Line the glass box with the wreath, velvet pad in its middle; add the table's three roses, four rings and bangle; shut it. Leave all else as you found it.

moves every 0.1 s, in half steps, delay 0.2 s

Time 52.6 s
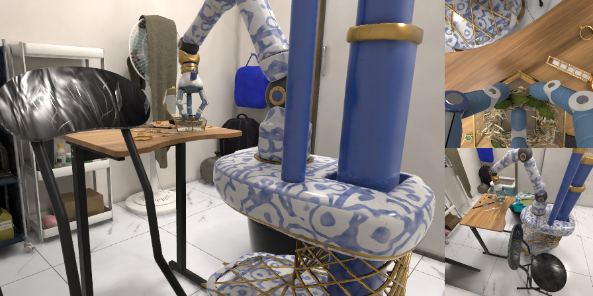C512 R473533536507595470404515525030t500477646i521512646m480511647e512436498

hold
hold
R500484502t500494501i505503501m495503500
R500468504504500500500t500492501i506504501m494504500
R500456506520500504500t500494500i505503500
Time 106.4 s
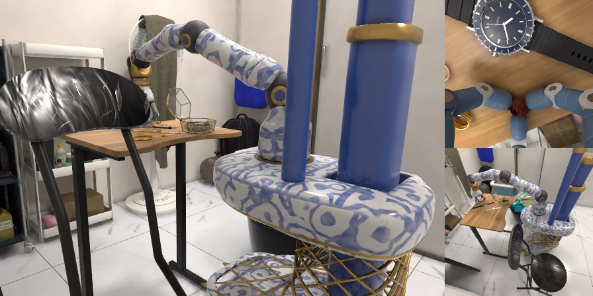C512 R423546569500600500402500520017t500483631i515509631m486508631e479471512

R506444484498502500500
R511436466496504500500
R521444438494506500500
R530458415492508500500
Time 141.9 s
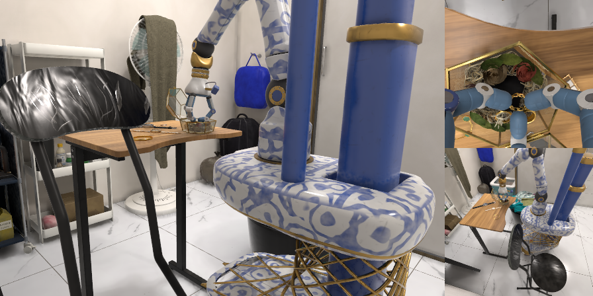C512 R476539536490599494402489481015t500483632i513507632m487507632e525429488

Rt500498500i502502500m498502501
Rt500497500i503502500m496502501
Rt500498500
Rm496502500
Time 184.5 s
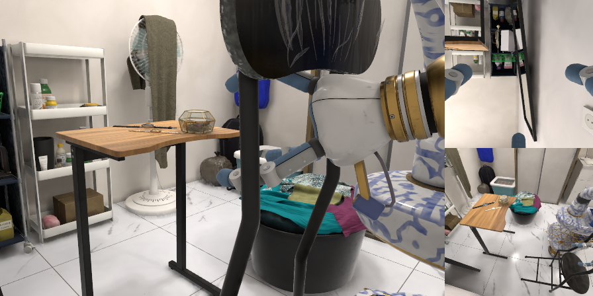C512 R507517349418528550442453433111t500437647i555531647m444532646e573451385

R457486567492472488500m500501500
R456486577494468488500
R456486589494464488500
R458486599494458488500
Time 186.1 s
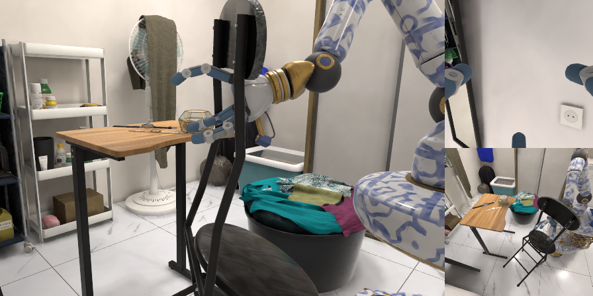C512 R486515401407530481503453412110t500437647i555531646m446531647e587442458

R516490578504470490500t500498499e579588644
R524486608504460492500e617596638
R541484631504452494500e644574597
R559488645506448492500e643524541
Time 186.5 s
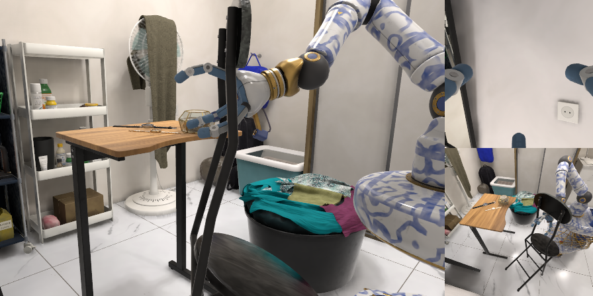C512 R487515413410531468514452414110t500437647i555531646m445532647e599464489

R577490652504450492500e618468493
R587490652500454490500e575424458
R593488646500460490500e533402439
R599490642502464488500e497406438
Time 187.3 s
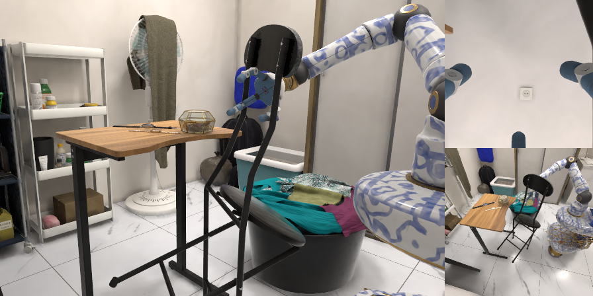C512 R520516472439531427558455432109t500436646i555529647m446531647e625459489

R580490598i499500500m498502499e488500502
R572492590506494492500e494506504
R562492579e498512508
R554494573508500492500t500499500e500514508
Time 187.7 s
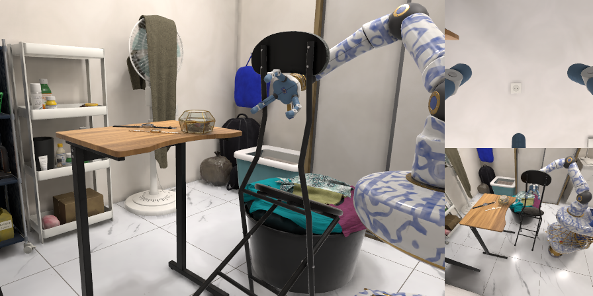C512 R537516495444530423562453437112t500436646i556533647m444532646e625462492

R545490563e500510506
R535490555510502490500m500500499
R525490545
R517490540510502492500m500499500
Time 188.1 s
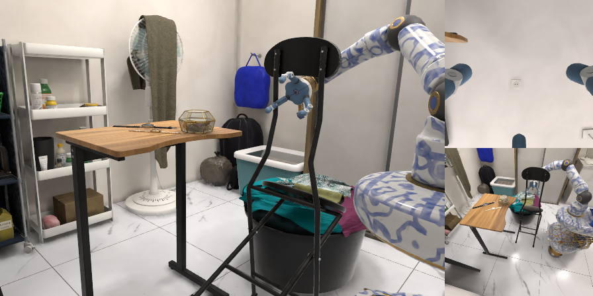C512 R548517510443528422562453438112t500436647i555532647m444533646e627469496

R509490530512502492500
R504490522512502492500
R500490516m500501500
R500490512
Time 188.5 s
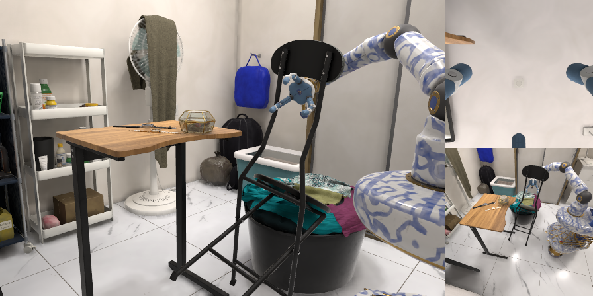C512 R551518517442529423561452436111t500436647i555532647m445531646e625474498

hold
R500490502
Rm499500501
hold
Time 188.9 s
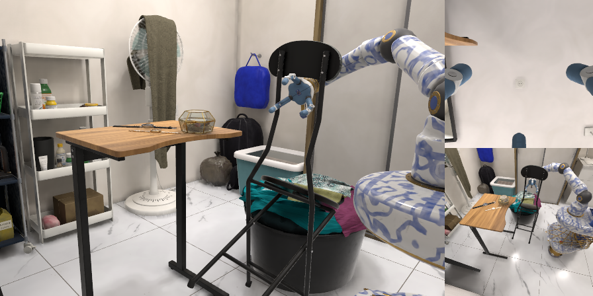C512 R551518520442528424560452436111t500436647i555532647m445532646e625475499

hold
hold
hold
hold
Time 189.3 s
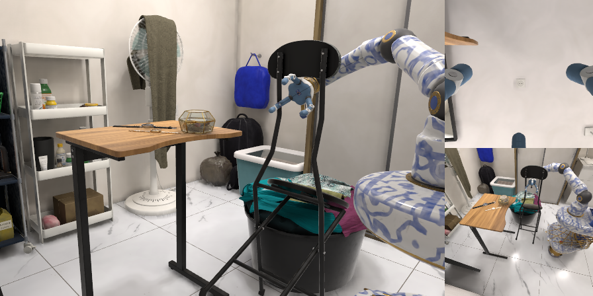C512 R551518520442528424560452436111t500437647i555532647m445532647e625475499

Rm500501499
R502492500
R502504500
R502520500e488484492
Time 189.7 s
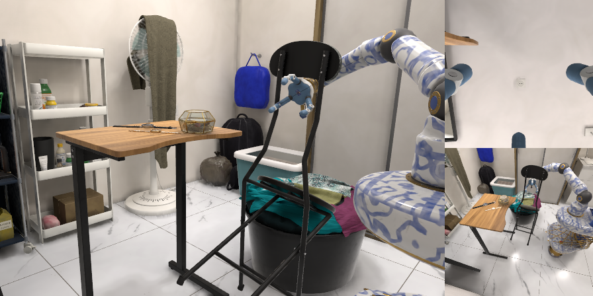C512 R551518520442528424560452436111t500437647i555532647m446531647e624475499

R498522494e486480490
R494520486510502492500
R488514480
R486506478m500499500
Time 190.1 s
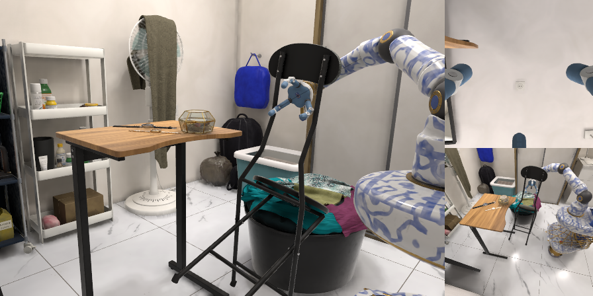C512 R550522519442531424560453435111t500437647i555531647m445532646e622474499

R481502474
R479502466
R473500461
R467502457
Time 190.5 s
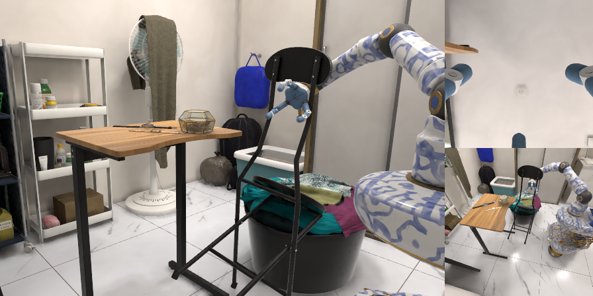C512 R547523514443533425559453434111t500437647i555531647m445532646e622470497

R461502447
R457502441498502500500e496476484
R451502433e496478486
R446504427498502502500
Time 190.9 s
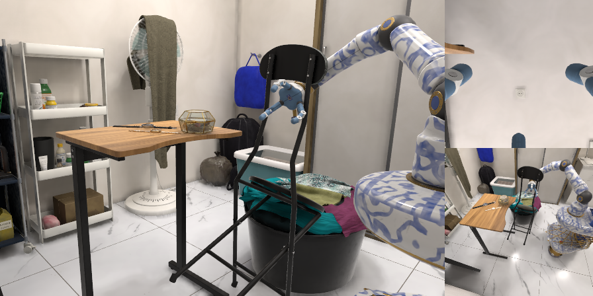C512 R539523505443534425559453434111t500437647i555531647m445532646e620466494

R442506419498502502500
R438508415496504502500
R436512413496504502500
R432516411496504504500e476498497
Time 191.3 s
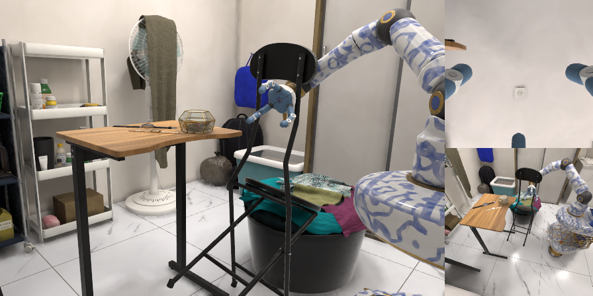C512 R528524490443530424560452436111t500437647i555531647m445532646e616462491

R434518411496504504500e476506501
R434520411496504504500e472510503
R436522413496504506500
R438526417494504506500
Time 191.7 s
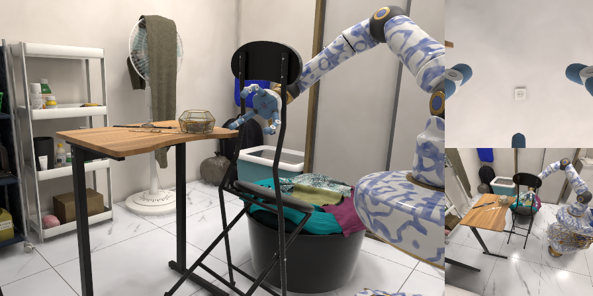C512 R514527471443527422561451438111t500437647i555531647m445532646e609463491

R444526425
R448526427496504504500
R453524433496504504500e470536513
R457526443496506504500e474538513
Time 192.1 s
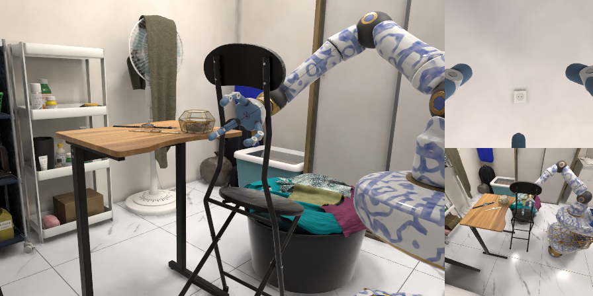C512 R501532454443524421563451440111t500437647i555532647m445532646e599468492

R463524451496506504500
R469522455496506504500
R475518465
R479516470
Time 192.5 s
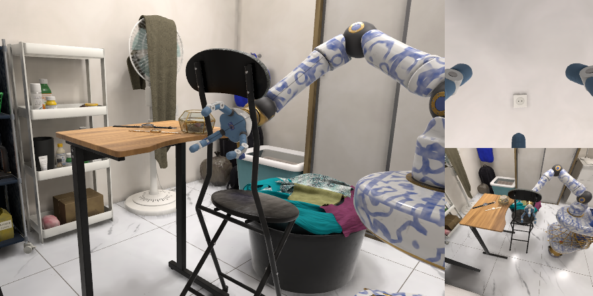C512 R491536442442521421564451441111t500437647i555532647m445532646e592475493

R483514476498504502500
R486514480
R490512484498504504500
R492510486
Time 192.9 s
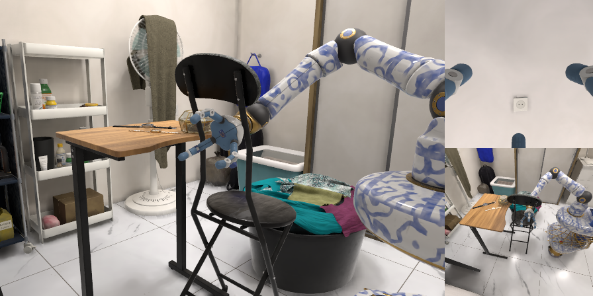C512 R486540436442519421564451441111t500437647i555532647m445532646e587478492

R498514492496506502500
R502520498
R504524504
R504528504
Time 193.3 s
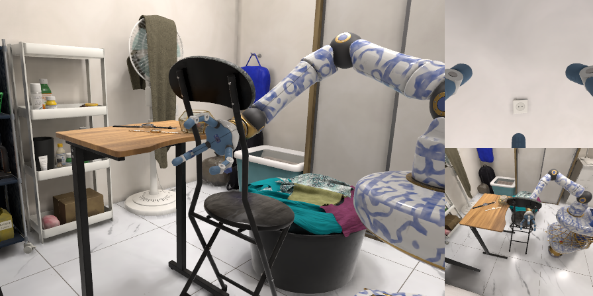C512 R484542433442518421564451441111t500437647i555532647m445532646e585481492

R506520502
R506510504e512520514
hold
R504502504
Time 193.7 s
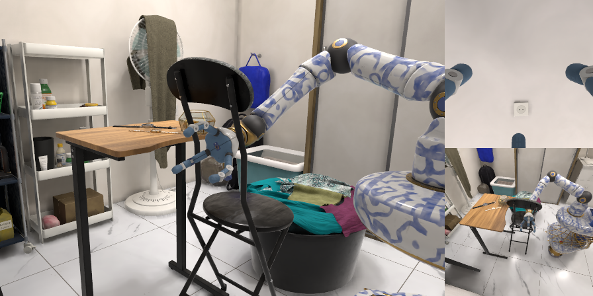C512 R484546432442518421564451441111t500437647i555532647m445532646e584484493

hold
hold
R498500500
R492500494
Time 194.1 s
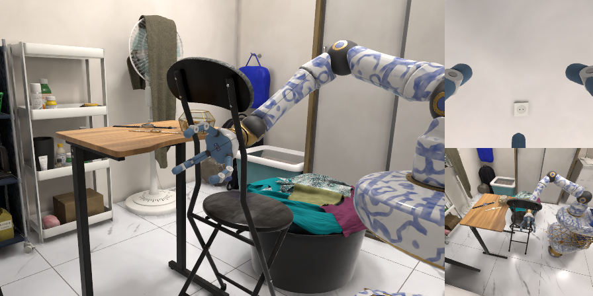C512 R484546433441518421564450441111t500437647i555532647m445532646e584485494

R484498490
R478496490
R474494493
R474494493
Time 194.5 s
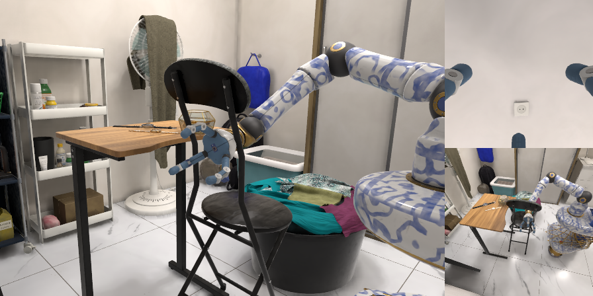C512 R481546431441517421565451442111t500437647i555532647m445532646e581486493

R476494499
R478494502
R482494508
R488494510
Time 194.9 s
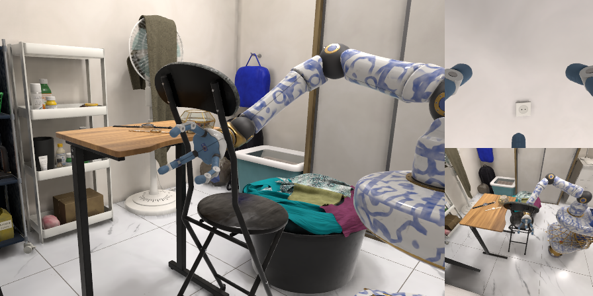C512 R475545430442516420565451442111t500437647i555532647m445532646e577487490

R494496512
R498496510
hold
hold
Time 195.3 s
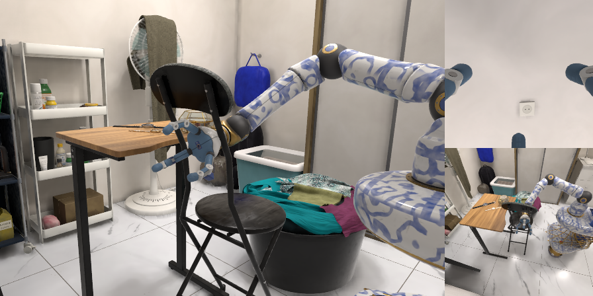C512 R473545431441516421565451442111t500437647i555532647m445532646e576487490

R504500502
hold
R502500502
R494500496
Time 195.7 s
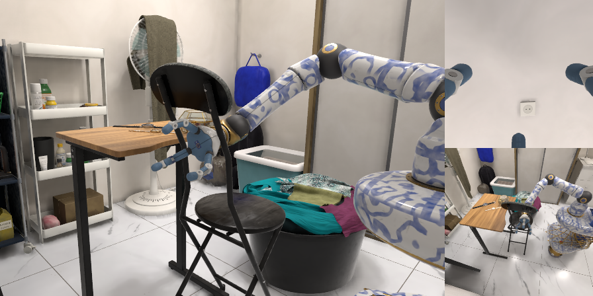C512 R472544432441516421564451442111t500437647i555532647m445532646e576487489

R484500486502504498500
R476500481
R472500481504504498500
R470500489
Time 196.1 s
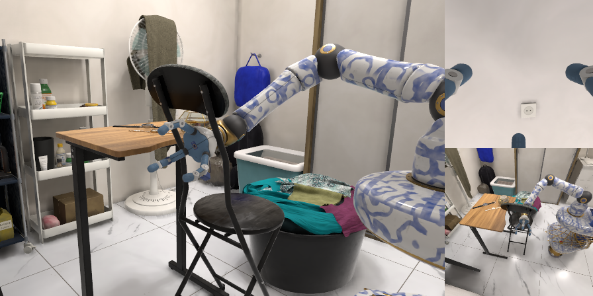C512 R469545429441517421564451441111t500437647i555532647m445532646e573488488

R468500499504506496500
R470500513e488506492
R472502523e490508494
R483502534
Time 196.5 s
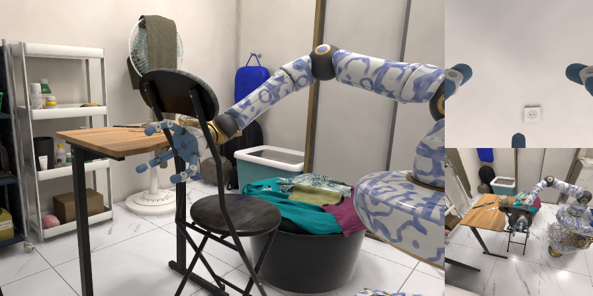C512 R463545429440519422563451440111t500437647i555532647m445532646e569489484

R493502540502506498500
R503502540
R511500538
R513500534
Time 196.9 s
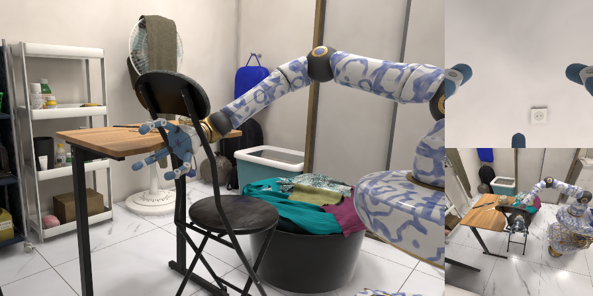C512 R460545435439520423562451439111t500437647i555532647m445532646e568489484

R511500524502504500500
R508502512
hold
R504500502
